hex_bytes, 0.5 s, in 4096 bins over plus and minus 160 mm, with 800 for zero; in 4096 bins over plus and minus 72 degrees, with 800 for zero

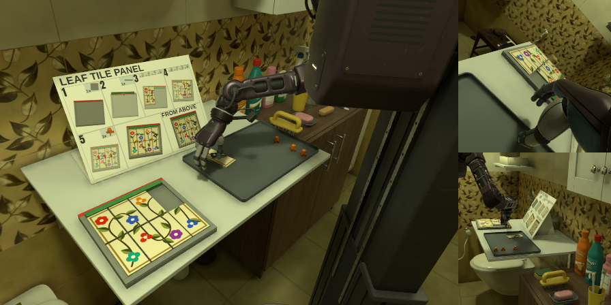R -25 511 727, 0 100 0, -64 0 -77, 55, tips 12 5 105, 20 73 105, 5 73 106, -8 34 55, -18 33 50. Base. Camera 577, 3 55 83, 100 -5 0

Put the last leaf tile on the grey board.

60541E95C8047F27A84F4800800800800800800800800800800800800800800800800800800
